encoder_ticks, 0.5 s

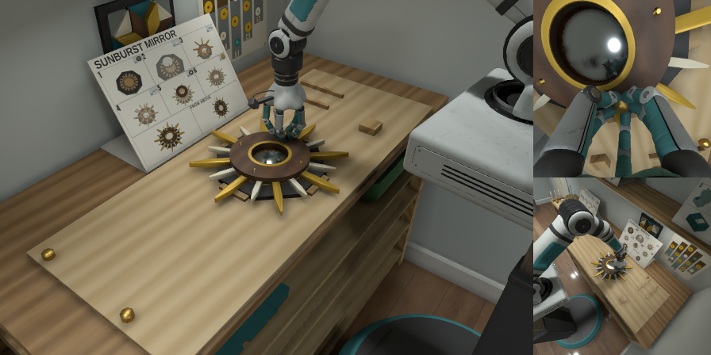R joints -2 50 100 0 29 66, 590 23 63, 0 0 -100, 44 -90 0, 17, tips 0 -16 145, 14 -7 145, 14 8 145, -6 17 145, -18 -2 145. Torso joints 788. Base. Camera -102 817 743, 54 -57 -62, -72 -69 1
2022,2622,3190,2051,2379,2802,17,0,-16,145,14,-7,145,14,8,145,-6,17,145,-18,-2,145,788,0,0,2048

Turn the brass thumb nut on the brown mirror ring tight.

2022,2619,3194,2049,2372,2813,3,1,-12,142,10,-2,142,5,6,142,-5,8,141,-9,-5,141,788,0,0,2048
